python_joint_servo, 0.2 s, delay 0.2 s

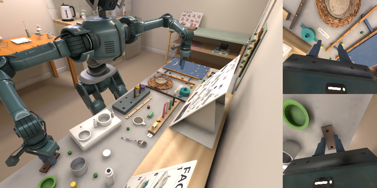R joints 108 105 -128 96 -97 71 -119, 265 -585 14, -1 0 -100, -92 -38 1, 29. L joints 112 63 -115 105 -82 82 70, 442 323 163, 1 -1 -100, -50 86 -1, 54. Torso joints 363. Base. Camera 741 -650 605, -44 68 -59, 82 57 4
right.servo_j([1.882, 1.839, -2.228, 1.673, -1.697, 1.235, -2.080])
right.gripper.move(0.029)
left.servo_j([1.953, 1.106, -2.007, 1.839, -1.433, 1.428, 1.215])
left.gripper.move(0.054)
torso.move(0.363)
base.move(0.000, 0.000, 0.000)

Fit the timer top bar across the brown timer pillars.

right.servo_j([1.894, 1.891, -2.056, 1.736, -1.703, 1.422, -2.084])
right.gripper.move(0.000)
